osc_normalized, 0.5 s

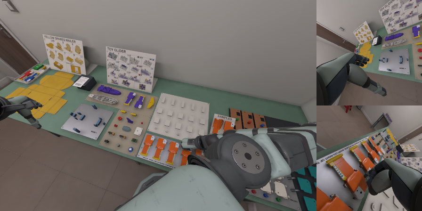R 195 -271 50, -2 0 -100, 74 67 -1, 0, tips 18 37 68, 14 45 106, 5 36 63, -8 34 56. L 518 212 390, 0 0 -100, -100 0 0, 81, tips 13 10 103, 18 -89 104, 3 -89 105, -11 -90 102. Base. Head -31 54. Camera 112 -39 749, 50 -30 -81, -52 -85 0

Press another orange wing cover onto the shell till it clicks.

[-0.054, -0.055, -0.117, 0.000, 0.000, 0.000, 1.00, 0.000, 0.000, 0.000, 0.003, -0.011, -0.002, 0.000, 0.000, 0.000, 0.000, 0.000, 0.000, 0.006, 0.003, -0.003, 0.000, 0.000, 0.000, -1.00, 0.000, 0.000, 0.000, 0.000, 0.000, 0.000, 0.000, 0.000, 0.000, 0.000, 0.000, 0.000, 0.000, 0.000, 0.000, 0.000, 0.000]
